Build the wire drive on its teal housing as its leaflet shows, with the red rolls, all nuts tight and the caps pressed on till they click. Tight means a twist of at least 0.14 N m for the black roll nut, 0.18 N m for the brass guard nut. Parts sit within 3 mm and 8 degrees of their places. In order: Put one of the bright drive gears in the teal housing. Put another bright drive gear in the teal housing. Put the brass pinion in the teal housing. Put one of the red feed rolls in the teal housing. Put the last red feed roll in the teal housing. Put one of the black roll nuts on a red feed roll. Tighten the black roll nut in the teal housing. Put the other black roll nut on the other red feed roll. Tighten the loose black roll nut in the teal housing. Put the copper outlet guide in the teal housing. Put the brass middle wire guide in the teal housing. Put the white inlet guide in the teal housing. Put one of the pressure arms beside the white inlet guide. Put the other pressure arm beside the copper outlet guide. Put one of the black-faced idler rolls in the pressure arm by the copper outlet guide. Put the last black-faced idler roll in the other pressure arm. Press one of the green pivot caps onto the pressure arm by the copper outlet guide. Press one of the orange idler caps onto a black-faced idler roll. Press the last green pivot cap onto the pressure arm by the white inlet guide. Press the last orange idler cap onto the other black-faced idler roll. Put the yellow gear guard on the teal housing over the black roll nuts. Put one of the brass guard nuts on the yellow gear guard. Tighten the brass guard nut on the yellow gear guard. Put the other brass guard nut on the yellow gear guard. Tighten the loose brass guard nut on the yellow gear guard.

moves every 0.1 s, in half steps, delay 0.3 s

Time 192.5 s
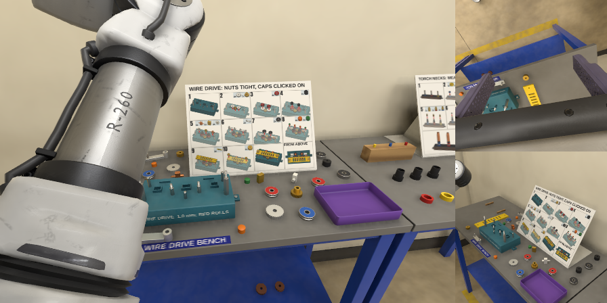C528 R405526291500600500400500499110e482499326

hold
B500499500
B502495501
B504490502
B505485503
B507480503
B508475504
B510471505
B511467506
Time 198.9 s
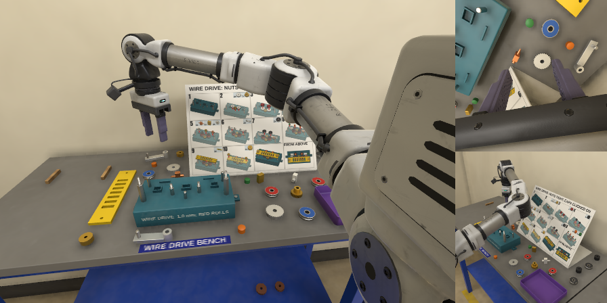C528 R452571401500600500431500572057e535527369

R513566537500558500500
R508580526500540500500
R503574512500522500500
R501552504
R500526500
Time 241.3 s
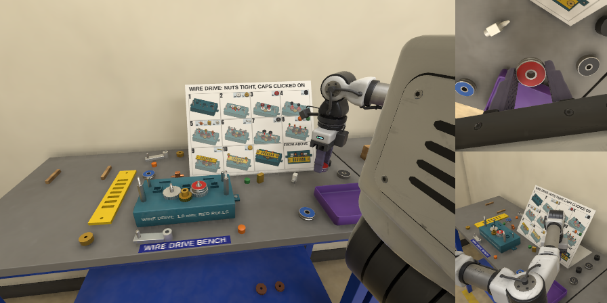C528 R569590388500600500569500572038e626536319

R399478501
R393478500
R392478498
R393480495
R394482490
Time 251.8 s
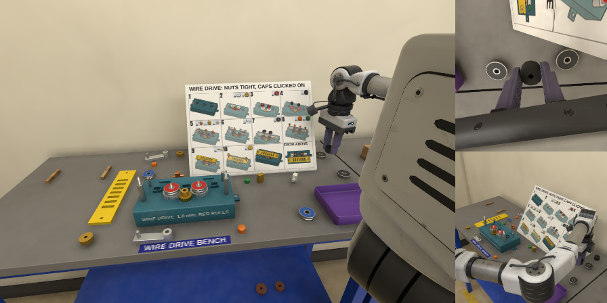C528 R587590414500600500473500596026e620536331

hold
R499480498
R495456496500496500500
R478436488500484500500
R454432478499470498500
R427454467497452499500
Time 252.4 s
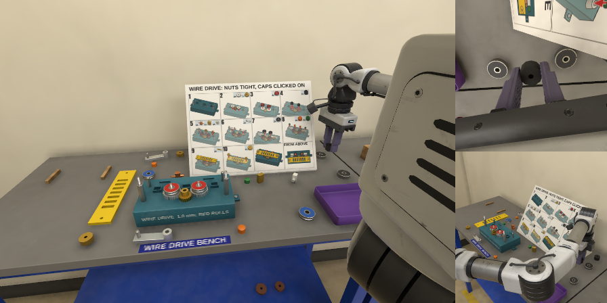C528 R587586414500600500473500596026e620534330

R409482458498438501500
R400500452498432501500
R399502450500430500500
R397502451498430501500
R398502453498430501500
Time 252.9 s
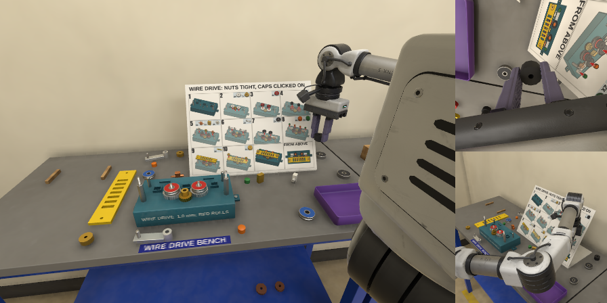C528 R568576405500600500434500576026e618529332

R398502453498432501500
R400504452498432501500
R400502452498430501500
R398502453500430500500
R397502451500432500500
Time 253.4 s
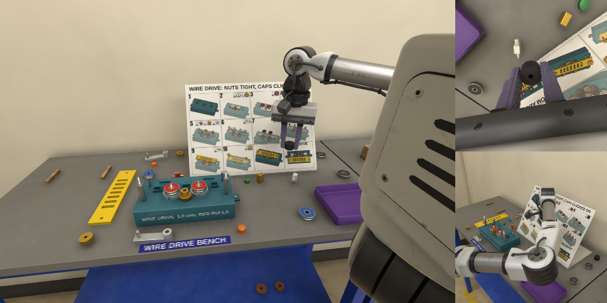C528 R542577393500600500403500523026e613531339

R397502451500432500500
R400502452498432501500
R400502452498430501500
R400500452500430500500
R398500453500432500500
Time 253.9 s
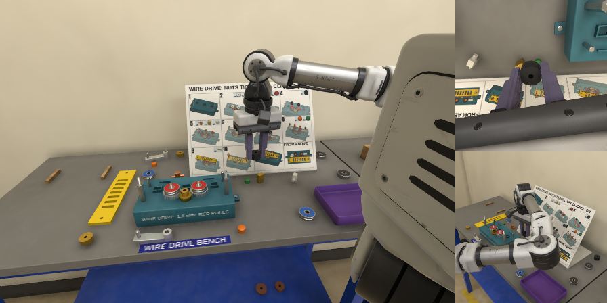C528 R516577381500600500407500462026e600531352

R401502453500434500500
R409502458498438501500
R428502464498450501500
R449500474500464500500
R474500486500482500500
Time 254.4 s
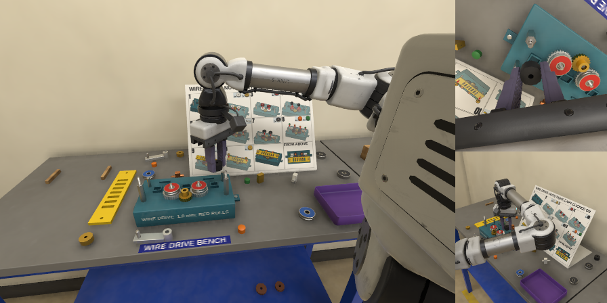C528 R491577369500600500445500416026e579532364

R491500497
hold
hold
R499514503
R498526504
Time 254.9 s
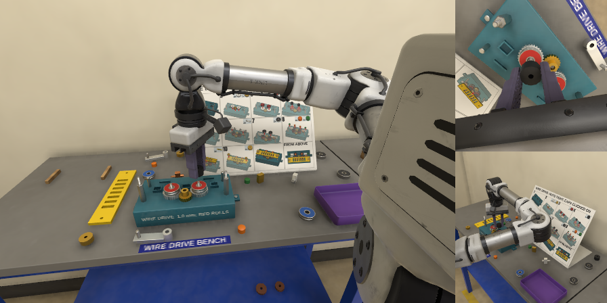C528 R484578366500600500460500408026e572532366

R498530504
R498522501
R500520500
R500520500
R500514500501500502500
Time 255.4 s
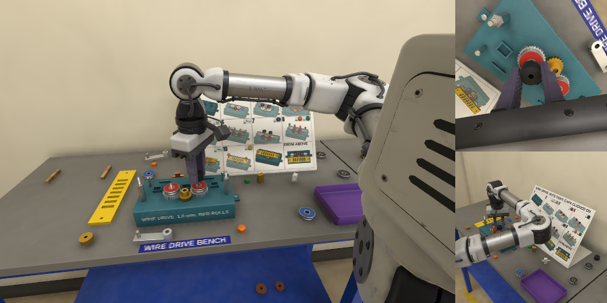C528 R483583366500600499460500409026e572535367

hold
hold
R500506500500526500500
R500506500500554500500
R500506500502584499500e502492499
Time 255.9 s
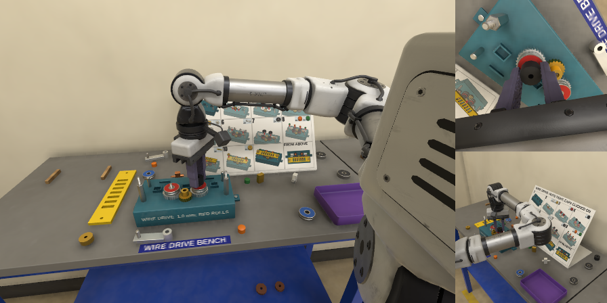C528 R483585366500600500460500409026e573536367

R500506500502606499500
R500506500501616502500
R500506500503618501500
R500506500502618499500
R498506501501620502500
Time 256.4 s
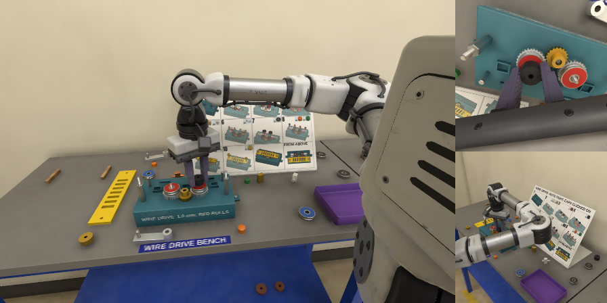C528 R483585366500600499408499460026e573533366

R498506501503620501500
R498506501502618499500
R497506499501618502500
R498506501501620502500
R497506502500620500500
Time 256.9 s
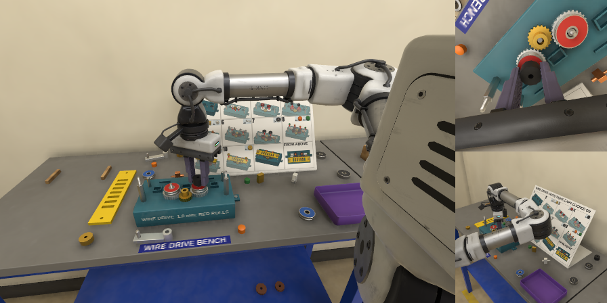C528 R484585366500600500419500559026e573526365

R497506502503618501500
R497506502503618501500
R497506502501620502500e497474492
R497506502503620501500e497494499
R497504502502618499500e498508504
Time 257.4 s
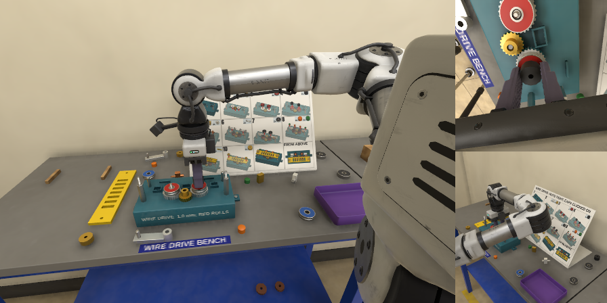C528 R484585366500600499510501600026e573519363

R498504504503618501500
R498504504503620501500e497496499
R498504504502620499500e497502502
R498504504502618499500
R498504504502618499500e497504502
